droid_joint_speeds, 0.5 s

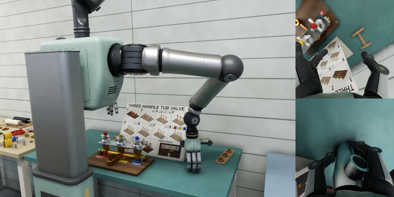R joints 80 70 -122 116 -54 -20 -76, 340 -374 19, -2 -2 -100, -89 -45 2, 34, tips 0 -24 144, 23 20 145, 0 27 147, -23 18 145. L joints 111 37 -115 124 -71 7 38, 435 163 237, 1 0 -100, 72 70 0, 89, tips 0 54 145, 23 -103 129, 0 -53 147, -23 -103 129. Torso joints 823. Base. Camera -732 -697 545, 88 45 -17, 45 -89 -4

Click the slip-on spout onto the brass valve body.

[0.06, 0.05, 0.03, 0.07, -0.09, 0.01, 0.03, 0.85, 0.000, 0.002, 0.000, 0.000, -0.003, 0.001, 0.000, -0.005, -0.001, 0.000, -0.003, 0.000, 0.00, 0.00, 0.00, 0.00, 0.00, 0.00, 0.00, 0.28, 0.000, 0.000, 0.000, 0.000, 0.000, 0.000, 0.000, 0.000, 0.000, 0.000, 0.000, 0.000, 0.000, 0.000, 0.000, 0.000]
